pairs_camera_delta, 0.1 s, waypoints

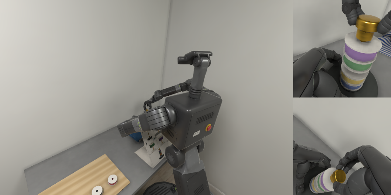R 9 128 1335, -5 91 42, -81 -28 52, 23, tips 15 28 124, 24 66 126, 6 66 125, -9 41 57, -21 40 52. L -19 252 1382, 54 57 61, 41 45 -79, 88, tips 16 4 125, 24 -99 126, 6 -98 125, -10 -40 66, -21 -39 59. Base. Camera 828, 6 -91 -41

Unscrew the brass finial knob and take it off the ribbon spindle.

R: position x=-1 y=+1 z=+1 rotation rx=+0.2 ry=-10.2 rz=-4.3 grip=-14 thumb thumb_x=+0 thumb_y=+2 thumb_z=+0 index index_x=+0 index_y=-2 index_z=+0 middle middle_x=+0 middle_y=-1 middle_z=+0 ring ring_x=+0 ring_y=+0 ring_z=+1 little little_x=+0 little_y=+0 little_z=+0 | L: position x=-1 y=+4 z=+2 rotation rx=+0.2 ry=-0.1 rz=+0.3 grip=-15 thumb thumb_x=-5 thumb_y=-7 thumb_z=+1 index index_x=+0 index_y=+0 index_z=+0 middle middle_x=+0 middle_y=+0 middle_z=+0 ring ring_x=+0 ring_y=+0 ring_z=+1 little little_x=+0 little_y=+0 little_z=+0 | base forward=+0 left=+0 turn_left=+0.0
